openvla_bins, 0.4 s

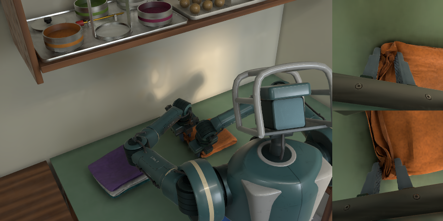R 146 172 1537, 0 48 88, 84 -48 26, 26. L 84 114 1622, 10 60 79, 85 -47 25, 27. Base. Camera 1075, -4 -80 -59

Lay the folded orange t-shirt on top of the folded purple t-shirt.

131 127 129 137 136 115 43 131 126 130 136 138 115 44 128 128 128
